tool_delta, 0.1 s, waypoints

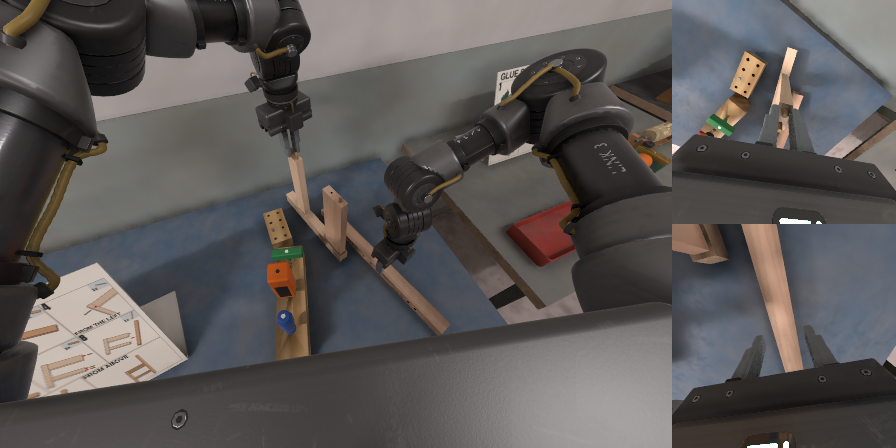R 142 593 276, 0 100 0, 77 0 64, 54. L -111 388 489, 0 100 0, 75 0 66, 15. Base. Camera 658, 0 83 56, 100 0 0

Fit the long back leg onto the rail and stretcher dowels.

R500501500499500501500 L501500501500500499500 B500500500
